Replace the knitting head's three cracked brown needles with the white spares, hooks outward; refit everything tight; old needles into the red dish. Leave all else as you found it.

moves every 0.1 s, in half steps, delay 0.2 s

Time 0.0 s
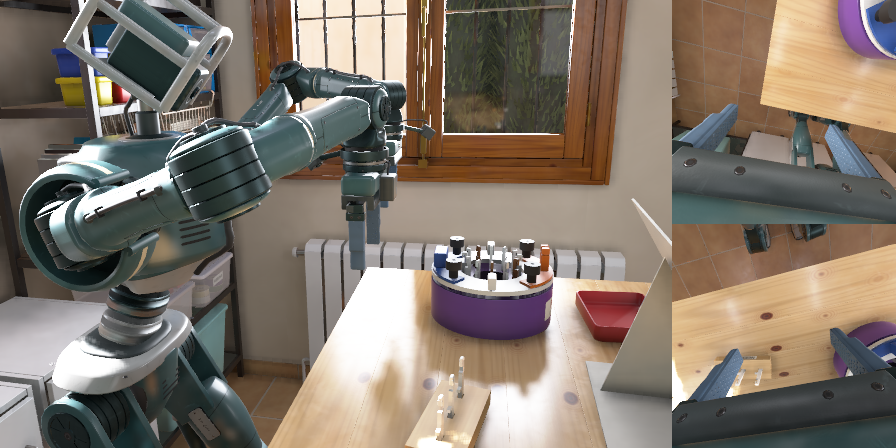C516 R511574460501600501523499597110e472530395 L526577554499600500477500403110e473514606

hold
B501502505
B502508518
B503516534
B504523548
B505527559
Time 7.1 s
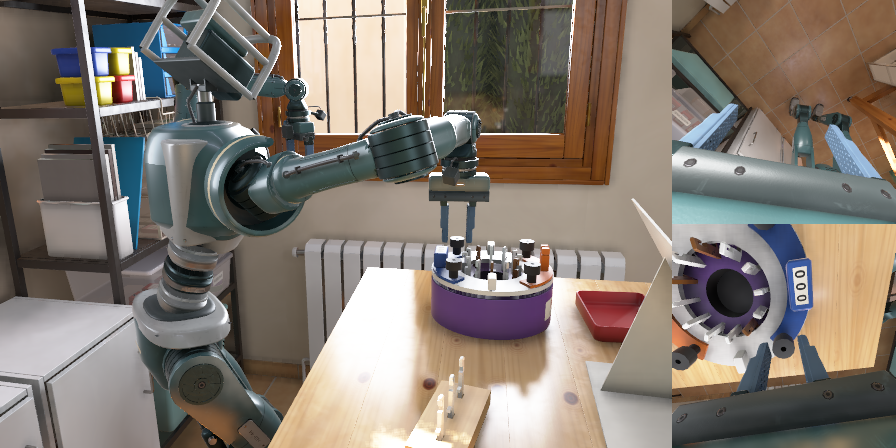C516 R557590521500600500401500514035e524534453 L472577662499600499549500413110e397514665

hold
R500500500
R500500500500500500481
hold
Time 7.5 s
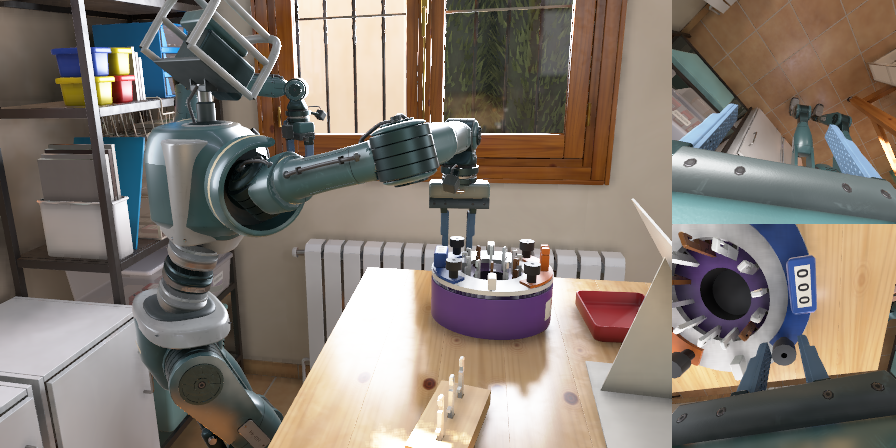C516 R557592521500600500401500514035e524535453 L472577662499600500549500413110e397514665

hold
hold
R500500500500476500500
R500500500501432502500
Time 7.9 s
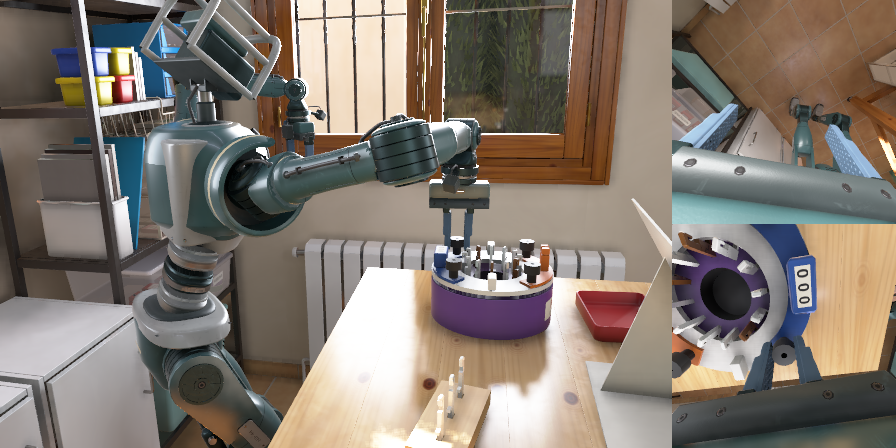C516 R557592521500600500401500514026e524535453 L472577662499600499549500413110e397514665

R500500500501400502500
R500500500501390502500
R500500500502390503500
R500500500502392503500
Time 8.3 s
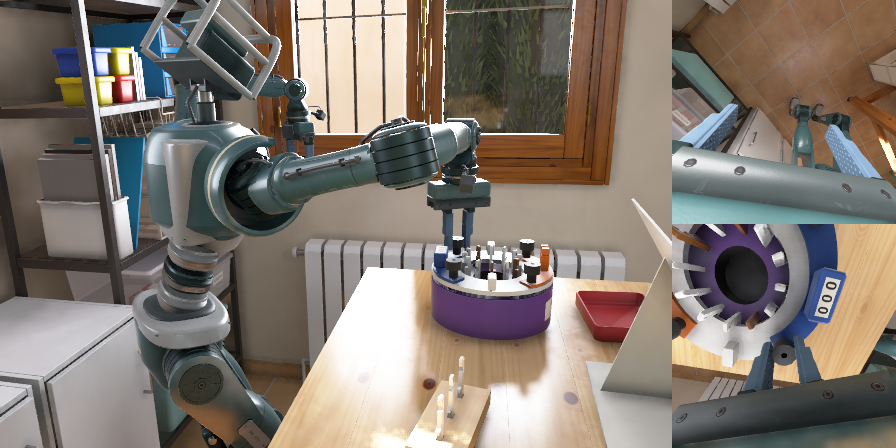C516 R557592521500600499404500470026e525536453 L472577662499600499549500413110e397514665

R499500498502392503500e500502500
R499500498499390503500
R499500498499392503500
R499500498499392503500
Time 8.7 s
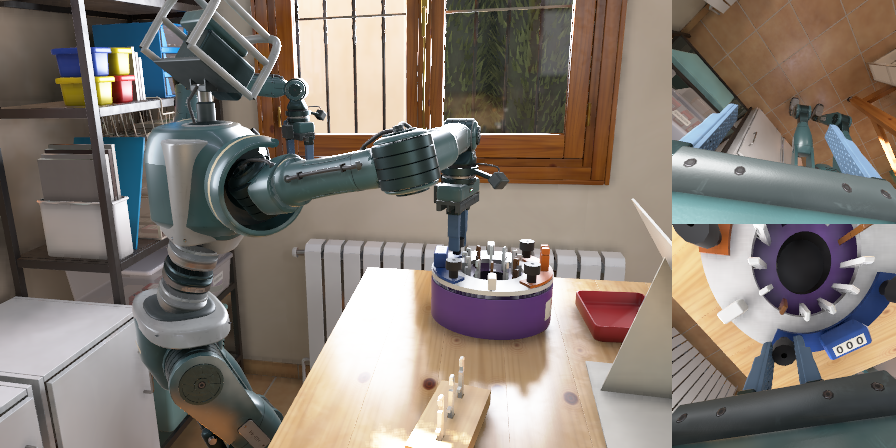C516 R558592521501600500458500409026e525538453 L472577662499600499549500413110e397514665

R499500498499392503500e501500502
R499500498499392503500
R499500498499392503500
R498500497499392503500
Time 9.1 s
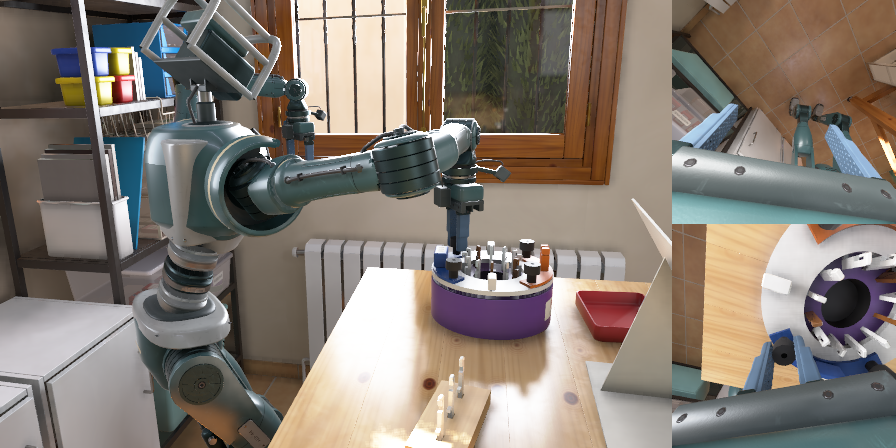C516 R558592521501600500538500407026e525539453 L472577663499600499549500413110e397514665

R498500497499392503500e500500500
R498500497499392503500
R500500496499392503500
R500500496499392503500
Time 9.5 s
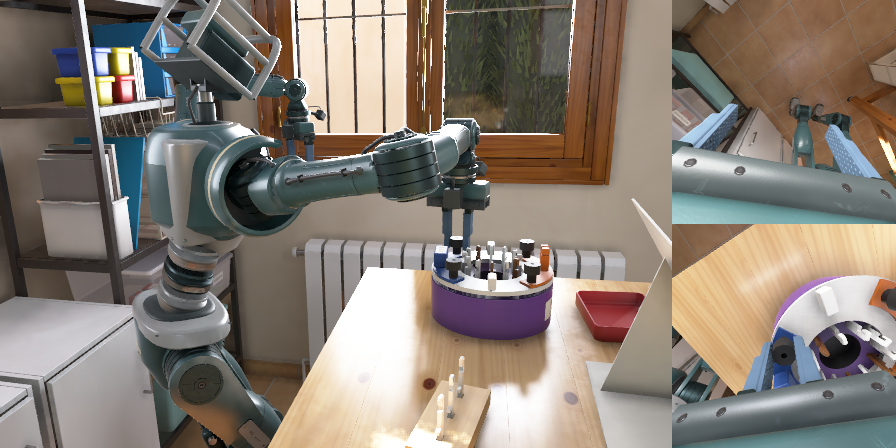C516 R557592521501600500594499465026e525540452 L472577663499600499549500413110e397514665

R500500496498392504500e502498503
R500500496498392504500
R501500497499392503500
R501500497499392503500
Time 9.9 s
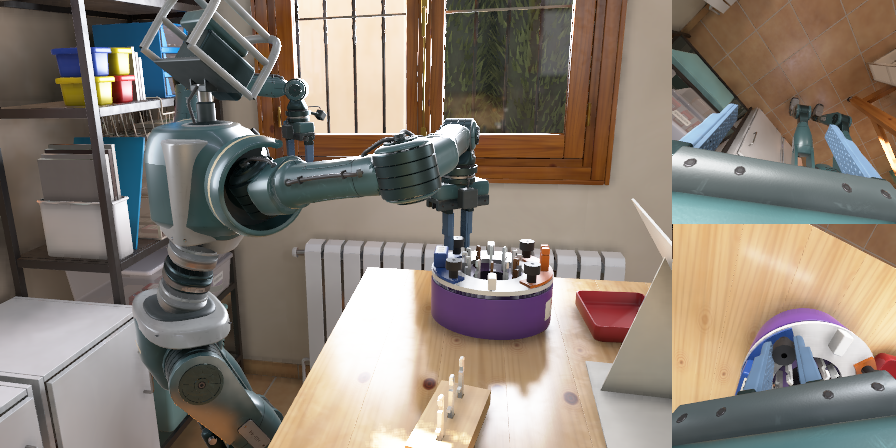C516 R557592521501600501589499545026e525540452 L472577663499600499549500413110e397514665

R501500497499392503500e501498502
R501500497498392504500
R501500497498392504500
R501500497499392503500
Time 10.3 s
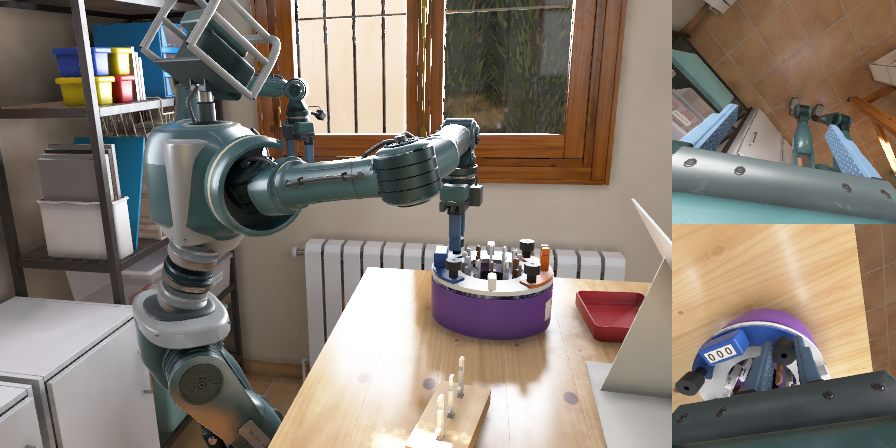C516 R557592521501600501528499596026e525541452 L472577662499600499549500413110e397514665

R501500497498392501500
R501500497498392501500e501498502
R501500497498416501500
R501500497498460501500
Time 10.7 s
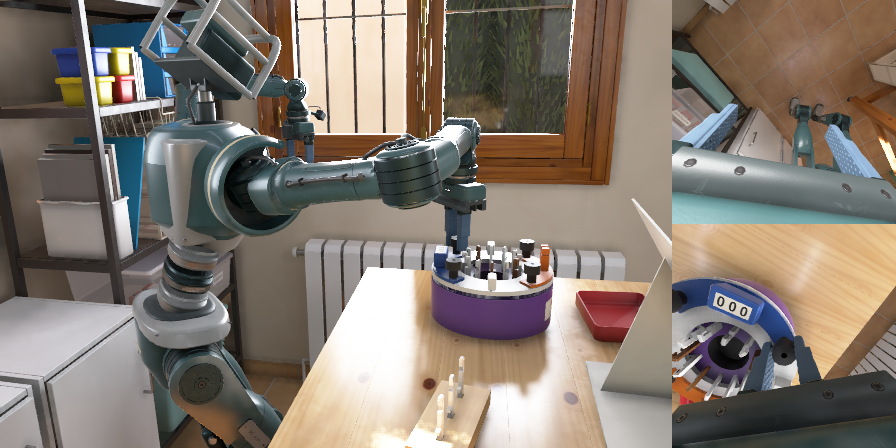C516 R557592521500600501449500586026e526543452 L472577663499600499549500413110e397514665

R501500497498490501500
hold
hold
R502500499498546501510
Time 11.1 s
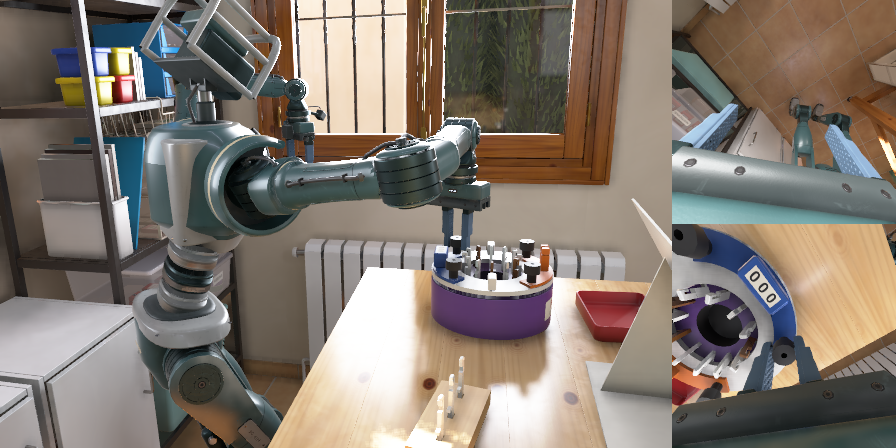C516 R557592521500600500420500560026e526542452 L472577663499600499549500413110e397514665

R502500499498592501507
R500500500500610500500e498492501
R498500501499610498500
R500498500499608498500
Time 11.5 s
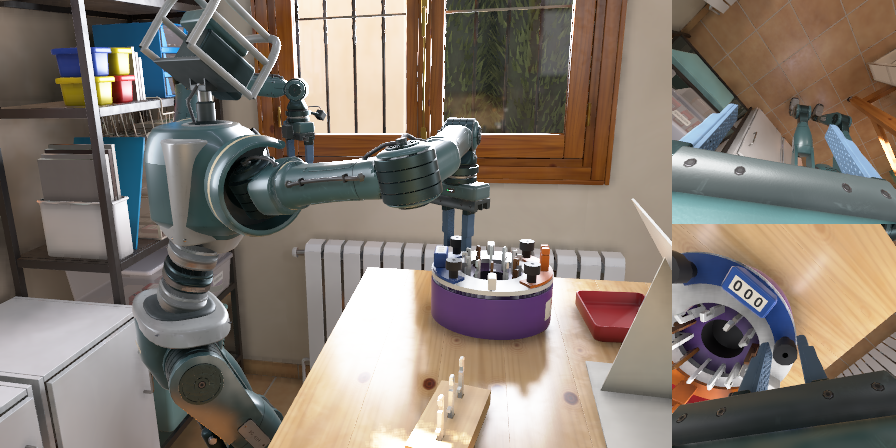C516 R557592521500600500436500577033e526542452 L472577662499600499549500413110e397514665

R500500500500608500500
R500500500500608500500e499492503
R500500500499608498500
R500498500499608498500
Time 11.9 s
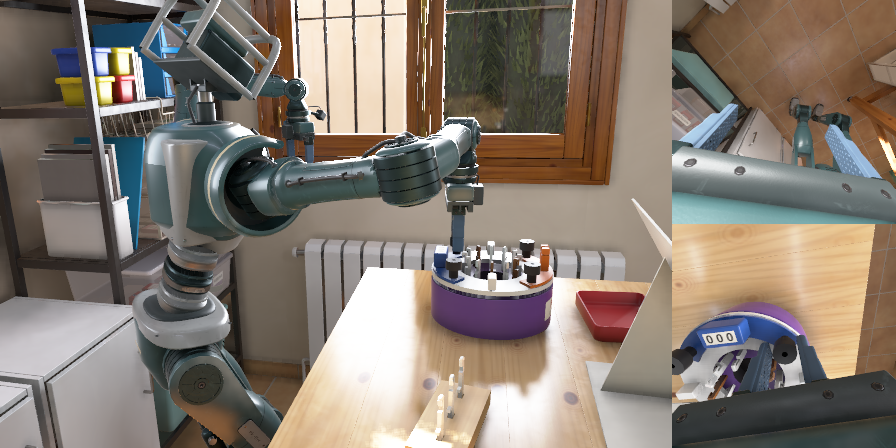C516 R557592521500600500524500597033e526542452 L472577662499600499549500413110e397514665

R500500500500608500500
R500500500500610500500e499496498
R500500500499610498500
R498500501499608498500
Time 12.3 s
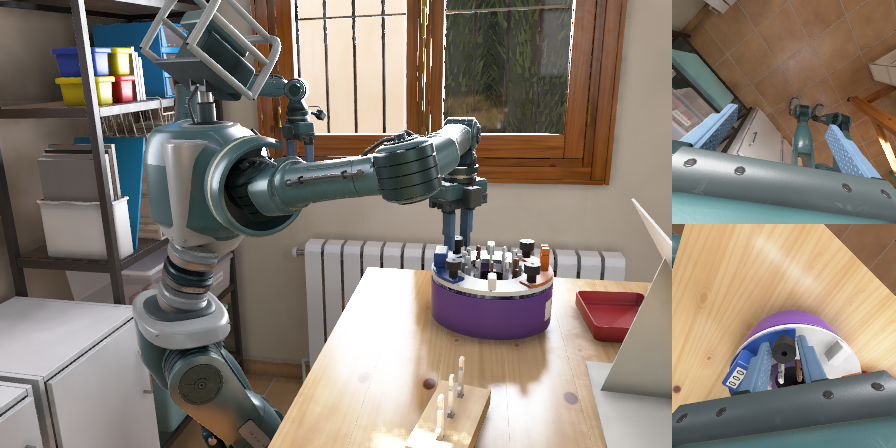C516 R557592521500600500582500557033e525541452 L472577662499600499549500413110e397514665

R498502501499608498500e498492501
R500500500500608500500
R500498500500608500500
R500500500499608498500
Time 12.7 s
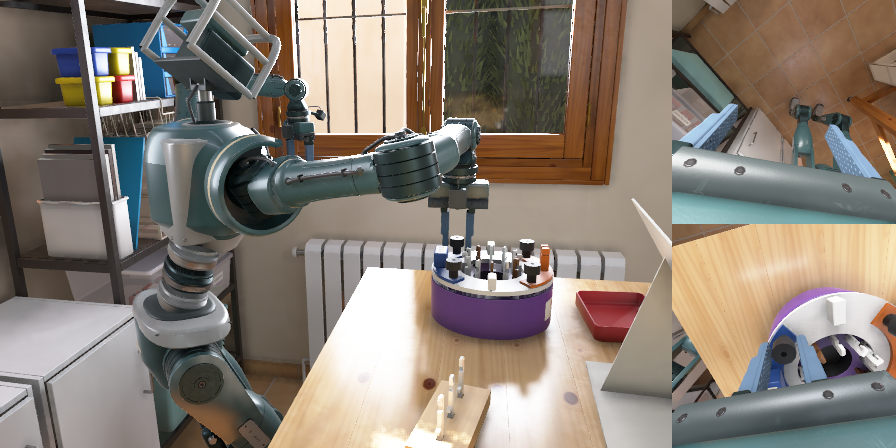C516 R557592521500600500598500478033e525539452 L472577662499600500549500413110e397514665

R500502500497608499500e499492503
R500500500499608498500
R500498500499608498500
R500500500500608500500e499492503
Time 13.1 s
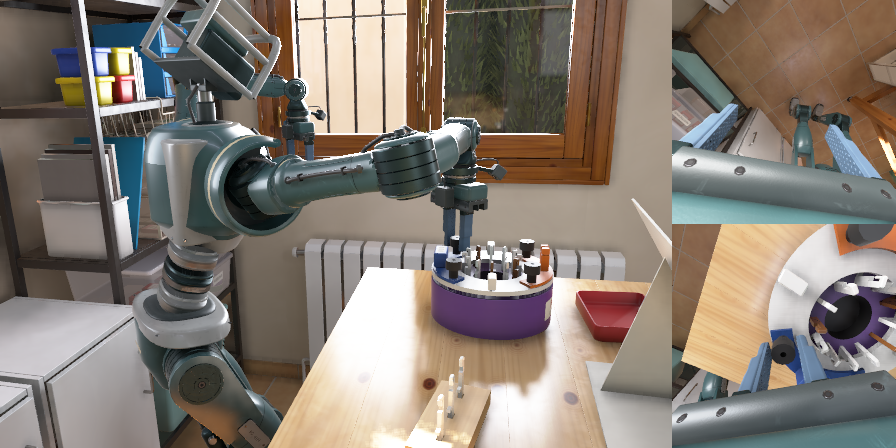C516 R557592521500600500541500409033e525539453 L472577662499600499549500413110e397514665

R500502500500608500500
R500500500499608498500
R500500500499610498500
R500500500499608498500e499492503
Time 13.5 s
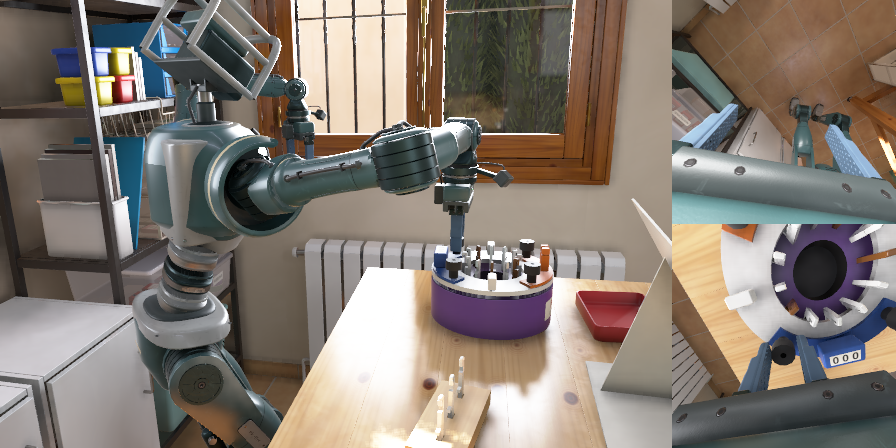C516 R557592521500600500461500408033e525537453 L472577662500600500549500413110e397514665

R500500500498608501500
R500500500500608500500
R500500500499594498488
R500500500500518500500e498494501
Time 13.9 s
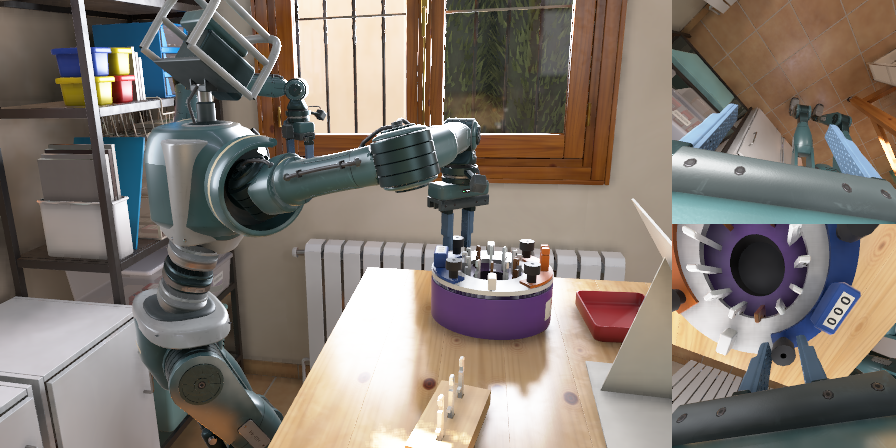C516 R557592521500600500406500466033e525536453 L472577662499600500549500413110e397514665

R500498500501434502500
R500498500501398502500
R500498500501392502500
R498498501501392502493e501504497
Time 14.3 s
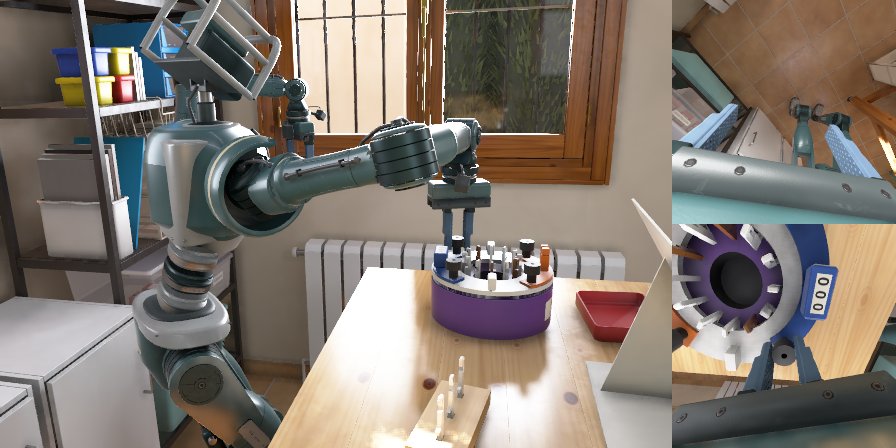C516 R557592521500600500400500491026e524536453 L472577662499600499549500413110e397514665

R498498501501390502504
R497498499499390503500
R497498499500392504500e500502500
R497498499500392504500
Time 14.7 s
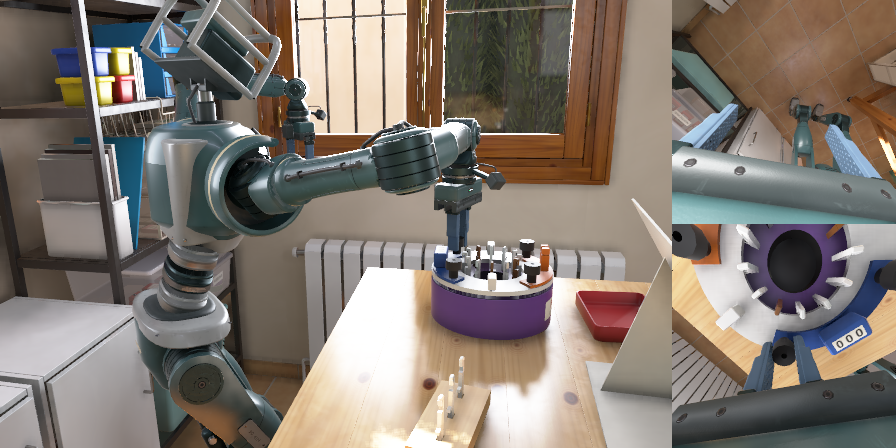C516 R558592521501600500448500415025e525538453 L472577662499600500549500413110e397514665

R497498499499392503500
R499498498499392503500e501498502
R498498497499392503500
R498498497501390502500
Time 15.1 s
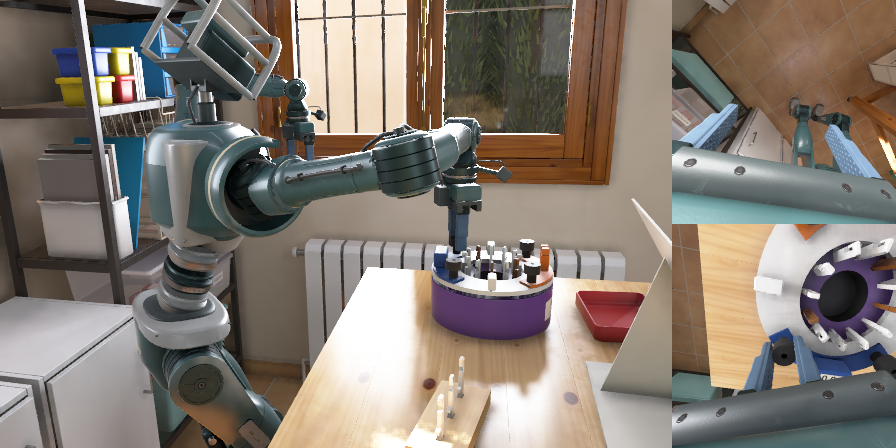C516 R558592521501600500527500404025e525539453 L472577662499600499549500413110e397514665

R498498497501390502500
R498498497499392503500
R500498496499392503500e500500500
R500498496499392503500
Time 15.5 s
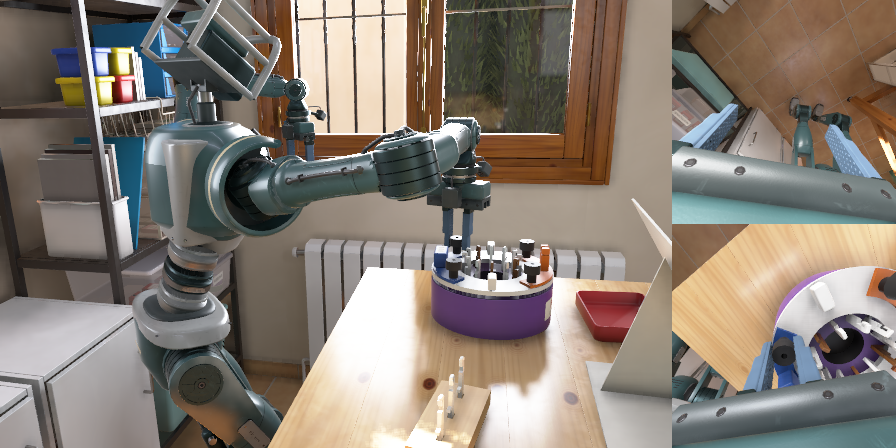C516 R557592521501600500589499455025e525540453 L472577663499600499549500413110e397514665

R500498496499392503500
R500498496499392503500e500500500
R500498496499392503500
R500498496499392503500
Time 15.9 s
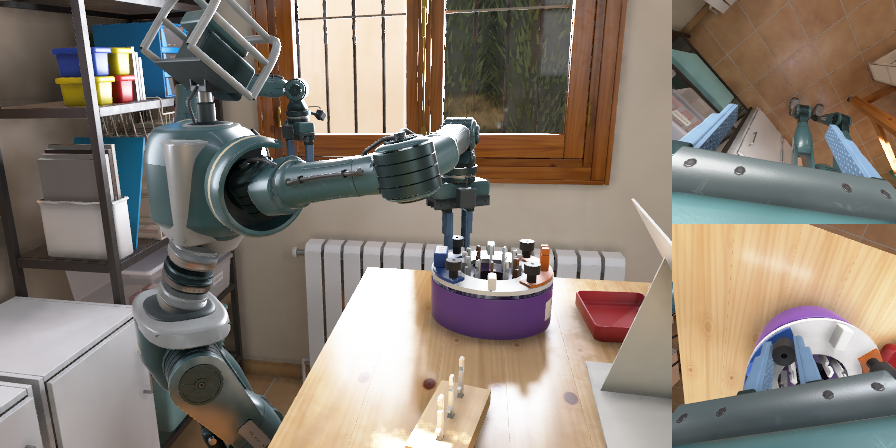C516 R557592521501600500594499535025e525541452 L472577663499600499549500413110e397514665

R502498496499392503500
R502498496499392503500e501498502
R502498496499392503500
R502498496499392503500
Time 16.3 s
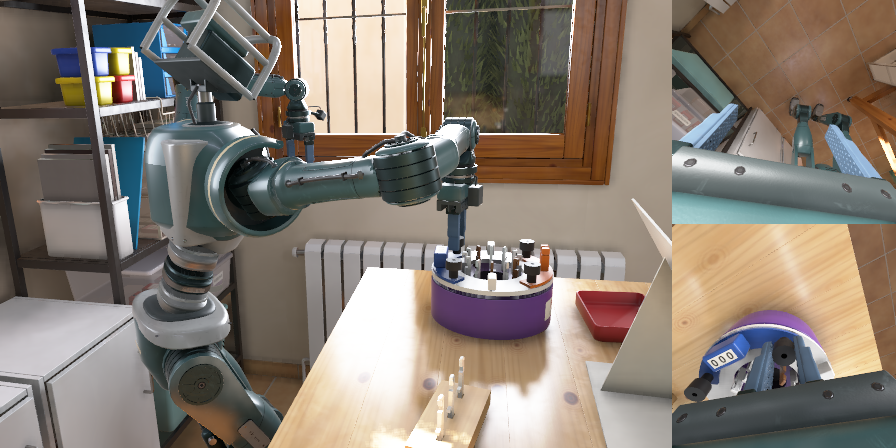C516 R557592521501600501547499588025e525542452 L472577663499600499549500413110e397514665

R502498496499392503500
R501498497498392501500e501498502
R502498499500400500500
R502498499500438500500
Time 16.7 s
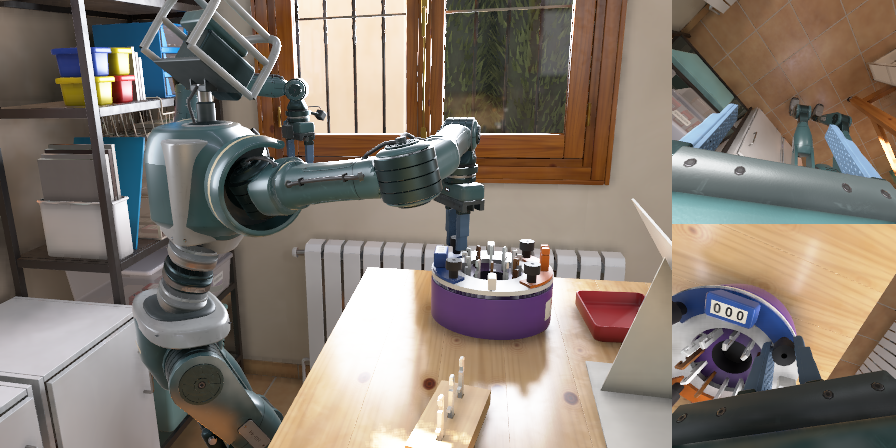C516 R557592521500600501467500594025e526542452 L472577662499600499549500413110e397514665

R502500499500478500500
hold
hold
R502500499500546500510
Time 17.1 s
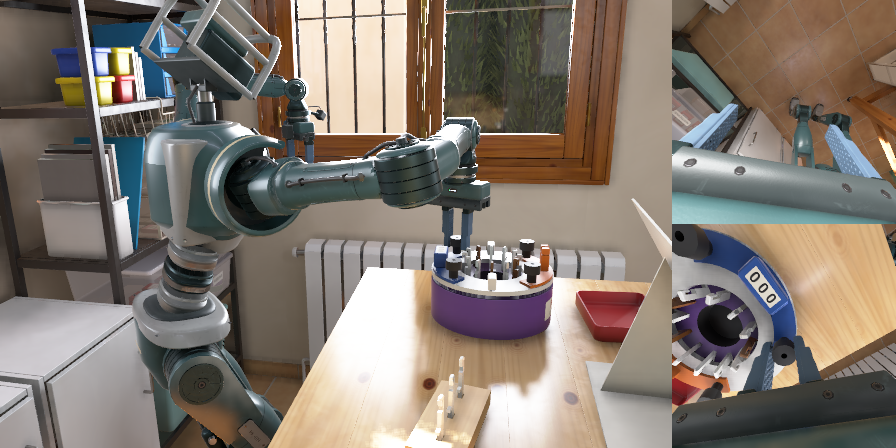C516 R557592521500600500420500561025e526542452 L472577662499600499549500413110e397514665

R502500499500592500507
R500500500500608500500e498492501
R498500501499608498500
R498498501499608498500
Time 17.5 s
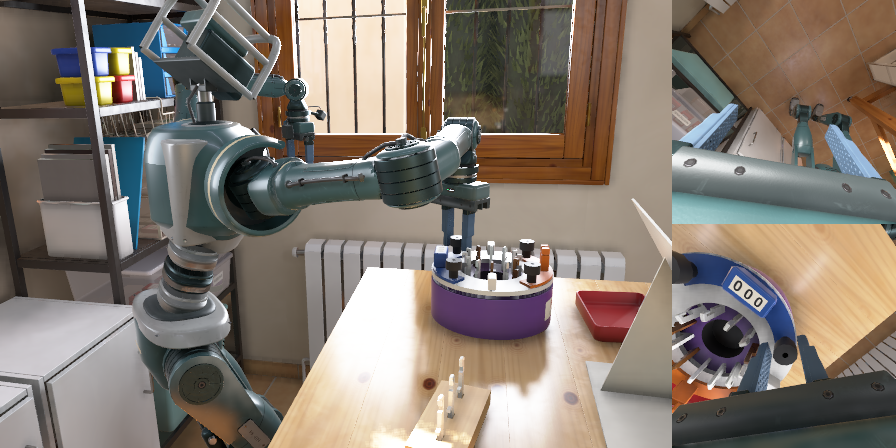C516 R557592521500600500445500583034e526542452 L472577662499600499549500413110e397514665

R500500500500608500500
R502500499500610500500e499496498
R500500500500610500500
R498500501499608498500
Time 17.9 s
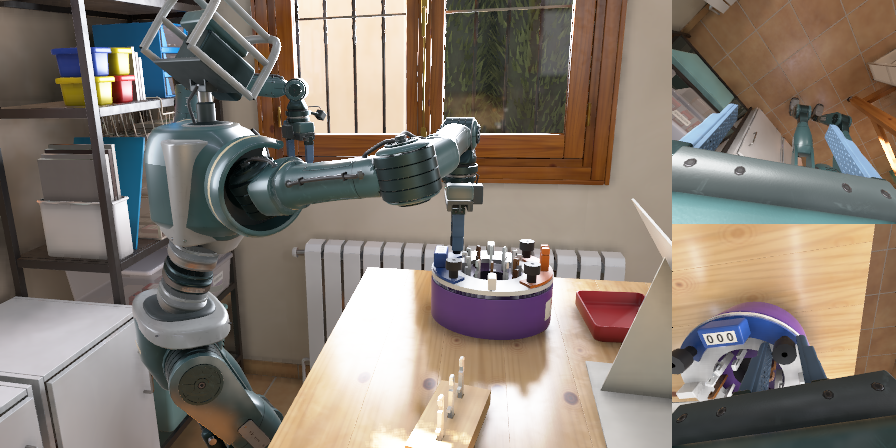C516 R557592521500600500523500597032e526541452 L472577662499600499549500413110e397514665

R500502500499608498500e498494501
R500500500499608498500
R500498500500608500500
R500500500500608500500
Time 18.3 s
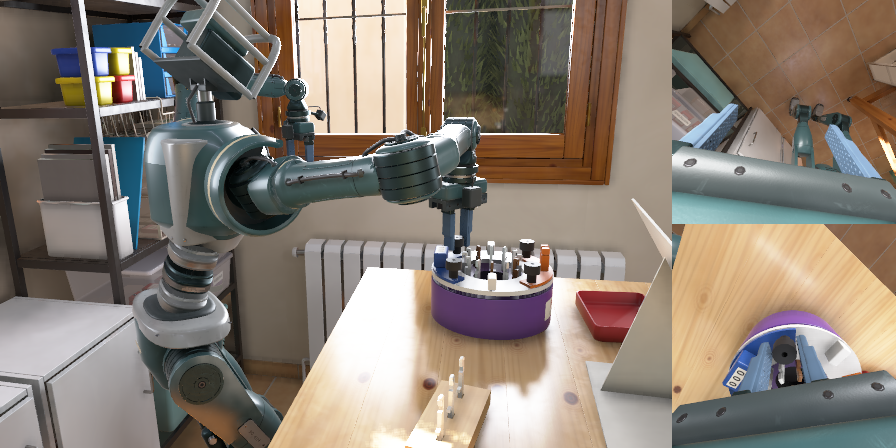C516 R557592521500600500588500548032e525540452 L472577662499600499549500413110e397514665

R500500500499608498500e498490501
R500500500499608498500
R498500501499608498500
R500502500500608500500
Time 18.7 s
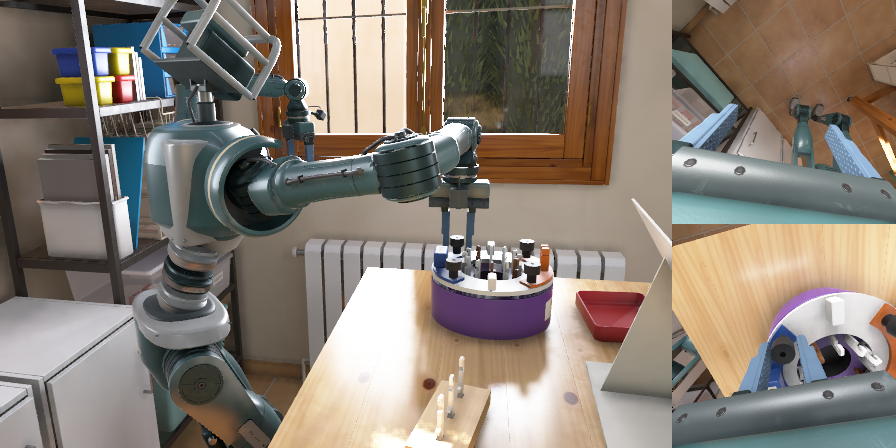C516 R557592521500600500598500478032e525539453 L472577662499600500549500413110e397514665

R500500500500608500500e498492501
R500500500499610498500
R500498500499610498500
R500500500499608498500
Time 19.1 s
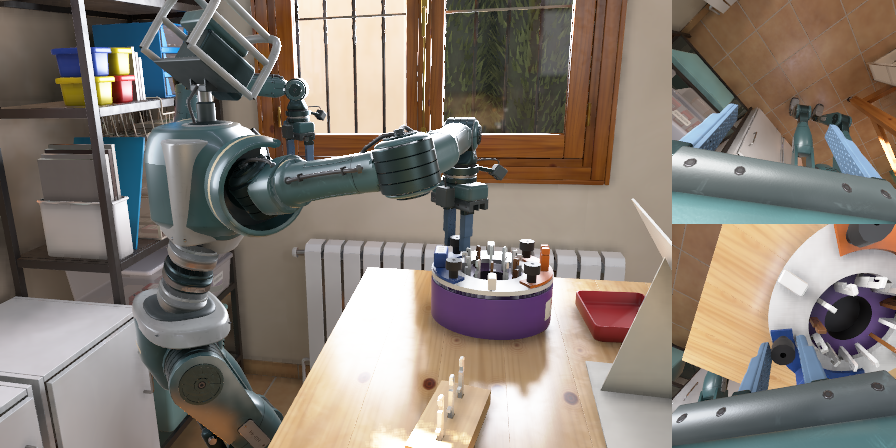C516 R557592521500600500541500409032e525539453 L472577662499600500549500413110e397514665

R500500500498608501500e499492503
R500500500498608501500
R500498500499608498500
R500500500499608498500
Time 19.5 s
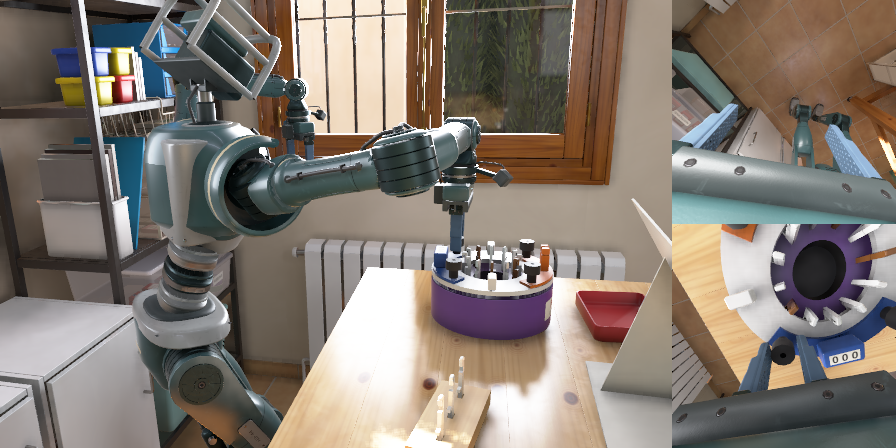C516 R557592521500600500461500408032e525538453 L472577662499600499549500413110e397514665

R500500500499608498500e498490501
R500500500499608498500
R500500500500594500488
R500502500500518500500
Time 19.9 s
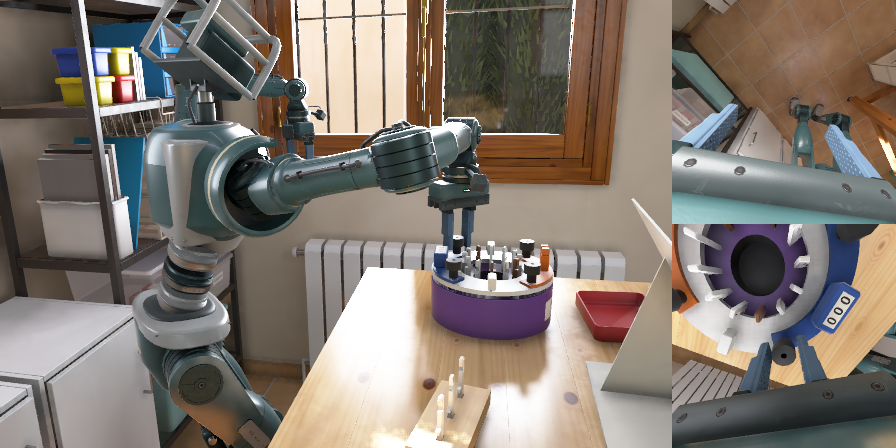C516 R557592521500600500406500466032e525536453 L472576662499600500549500413110e397514665

R500500500500436500500
R500500500501398502500e500500500
R500500500501390502500
R500500500501390502492
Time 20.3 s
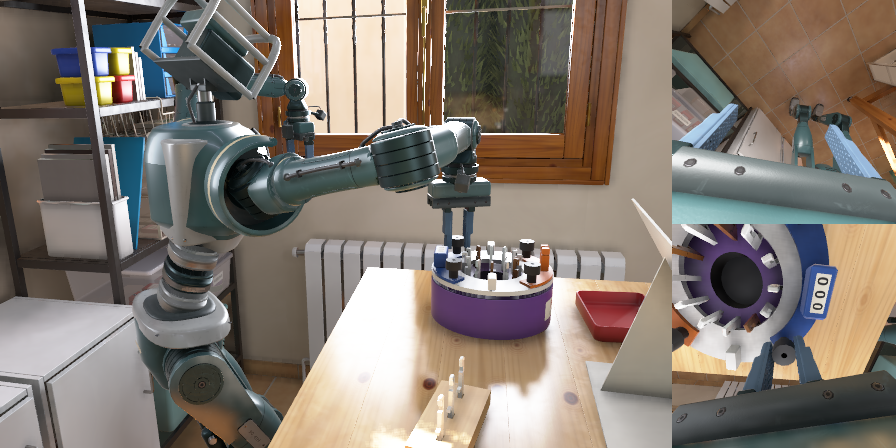C516 R557592521500600500402500481026e525537453 L472577662499600500549500413110e397514665

R498500501501392502500
R497500499501392502500e500502500
R497500499499392503500
R497500499499392503500
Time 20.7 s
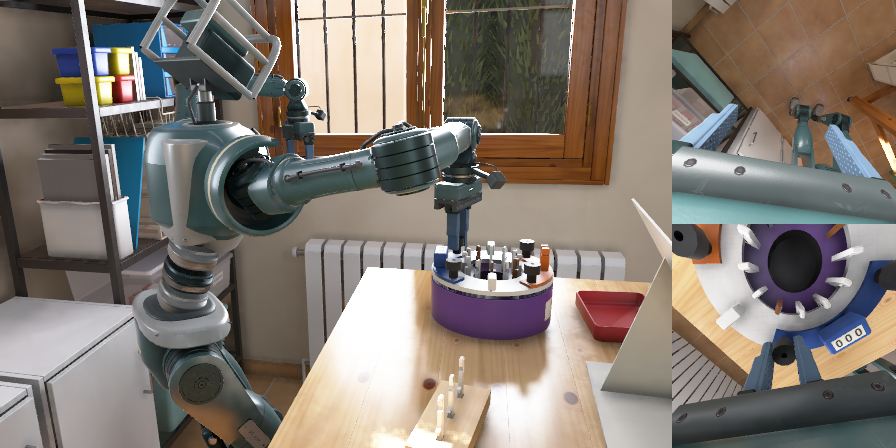C516 R558592521501600500448500415026e525538453 L472577662499600499549500413110e397514665

R499500498499390503500
R499500498499390503500e501500502
R498500497499392503500
R498500497499392503500
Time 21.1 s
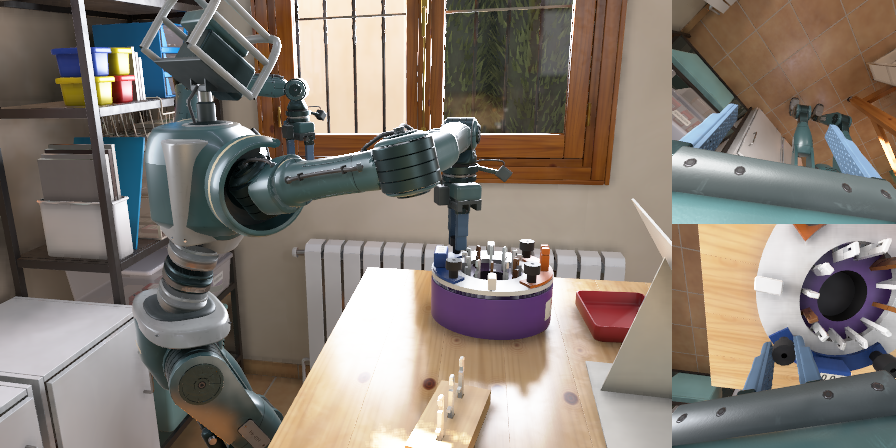C516 R558592521501600500517500401026e525539453 L472577662499600499549500413110e397514665

R498500497499392503500
R498500497500392504500e500500500
R498500497500392504500
R500500496499392503500
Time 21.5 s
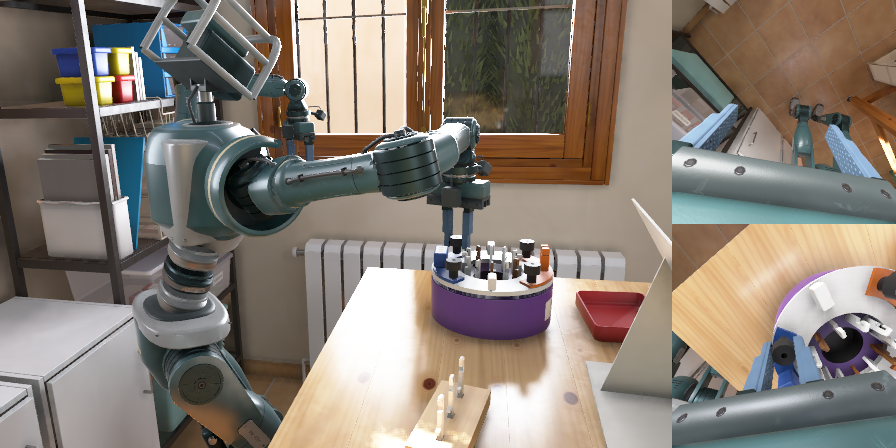C516 R557592521501600500589499455026e525540453 L472577663499600499549500413110e397514665

R500500496499392503500
R500500496499392503500e500500500
R500500496499392503500
R501500497499392503500
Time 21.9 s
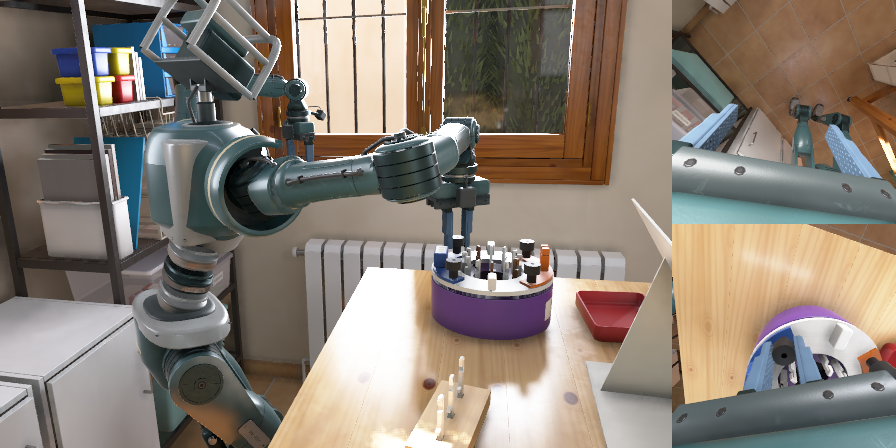C516 R557592521501600500597499525026e525541452 L472577663499600499549500413110e397514665

R501500497499392503500
R501500497499392503500e501500502
R502500496499392503500
R502500496499392503500
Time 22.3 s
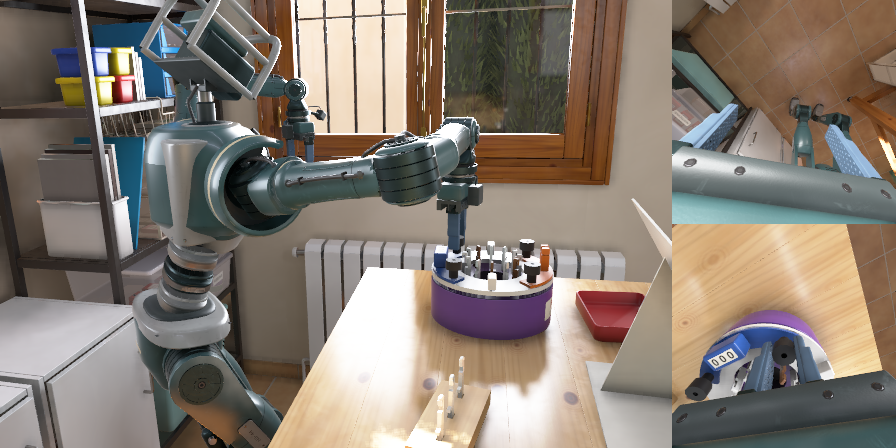C516 R557591521501600501538499592026e525542452 L472577662499600499549500413110e397514665

R501500497498392501500
R501500497498390501500e501498502
R502500499499398503500
R502500499498438501500
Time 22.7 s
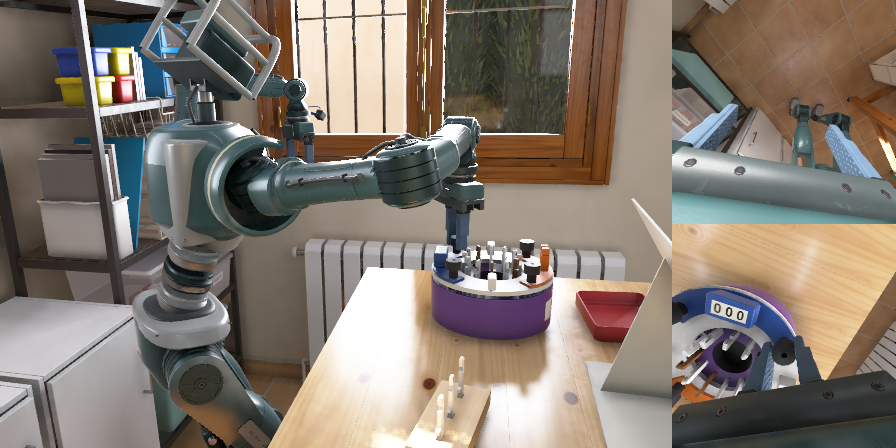C516 R557591521500600501458500591026e526542452 L472577662499600499549500413110e397514665

R502500499500478500500
hold
hold
R502500499500546500510
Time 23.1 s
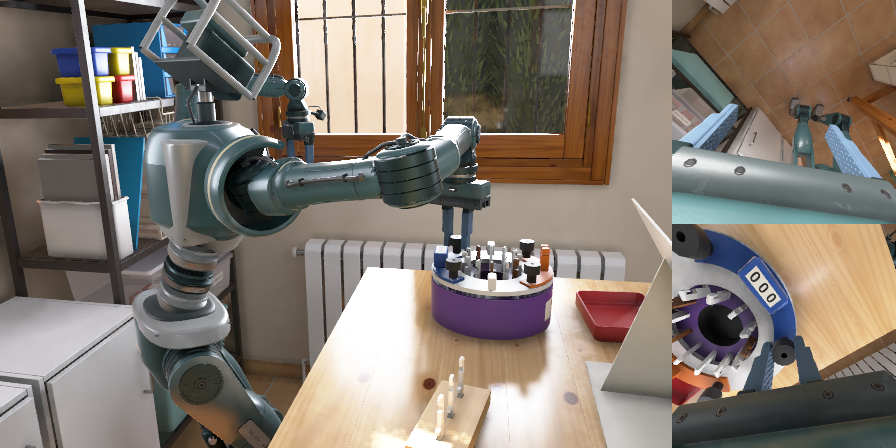C516 R557591521500600500420500560026e526542452 L472577662499600499549500413110e397514665

R502500499500592500507
R502500499499610498500e499490503
R500500500499610498500
R498500501500608500500
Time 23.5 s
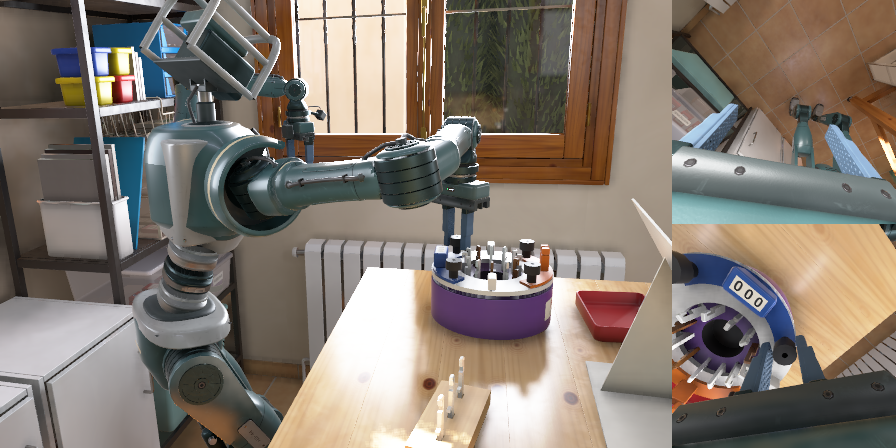C516 R557591521500600500444500583033e526542452 L472577662499600499549500413110e397514665

R500500500500608500500
R500500500499608498500e498492501
R500500500499608498500
R498500501500608500500
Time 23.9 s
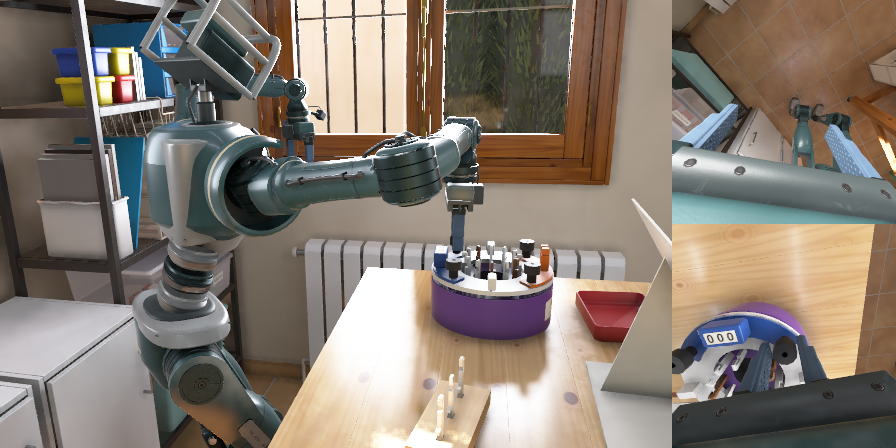C516 R557591521500600500524500597033e526541452 L472577662499600500549500413110e397514665

R500500500500608500500
R500500500499610498500e499496498
R500500500499610498500
R500500500499608498500
